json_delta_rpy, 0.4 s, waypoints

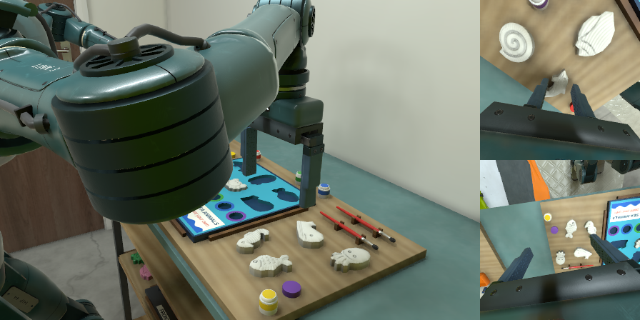R 337 -373 200, 0 0 -100, 0 100 0, 110. L 443 235 55, 0 0 -100, -91 -41 0, 44. Base. Camera 3 -742 431, 55 75 -38, 81 -59 1

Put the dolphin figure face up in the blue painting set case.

{"right": {"position": {"x": 0.1, "y": 0.0, "z": 0.0}}, "left": {"position": {"x": 0.1, "y": 0.1, "z": -16.5}, "rotation": {"roll": 0.4, "pitch": 0.0, "yaw": 0.0}, "grip": 0.24}, "base": {"forward": -0.2, "left": -0.1, "turn_left": 0.0}}
